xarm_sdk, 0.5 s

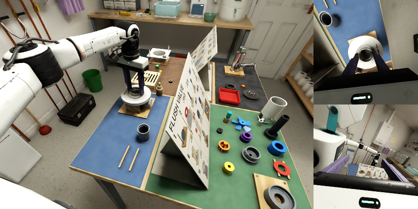R 271 -199 453, 19 98 -7, 95 -16 27, 128. L 614 321 103, 0 0 -100, 9 100 0, 56. Base. Camera 147 30 524, 68 27 -69, 37 -93 0
right.set_servo_cartesian([271.0, -198.6, 453.1, 104.7, -74.0, 155.0])
right.set_gripper_position(850)
left.set_servo_cartesian([614.4, 321.2, 103.0, -180.0, 0.0, 174.7])
left.set_gripper_position(372)
base.move(0.0, 0.0, 0.0)

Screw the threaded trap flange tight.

left.set_servo_cartesian([614.4, 321.2, 103.1, -179.9, 0.0, 174.9])
left.set_gripper_position(439)
base.move(-0.1, 0.0, 0.0)
